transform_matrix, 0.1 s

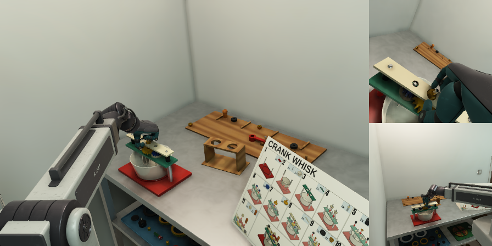R 490 466 997, 6 11 -99, 98 19 8, 10, tips 17 25 105, 17 69 105, 7 33 70, -7 29 64, -17 31 57. Base. Camera 49 -659 1701, 42 78 -47, 84 -52 -11
matrix: -0.200 0.978 0.060 0.490 0.975 0.192 0.110 0.466 0.096 0.080 -0.992 0.997; gripper: 0.010; thumb: 0.017 0.025 0.105; index: 0.017 0.069 0.105; middle: 0.007 0.033 0.070; ring: -0.007 0.029 0.064; little: -0.017 0.031 0.057
base: 0.000 0.000 0.000

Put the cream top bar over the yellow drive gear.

matrix: -0.200 0.978 0.059 0.491 0.975 0.192 0.110 0.466 0.096 0.080 -0.992 0.993; gripper: 0.000; thumb: 0.017 0.031 0.103; index: 0.018 0.063 0.103; middle: 0.007 0.033 0.069; ring: -0.008 0.029 0.063
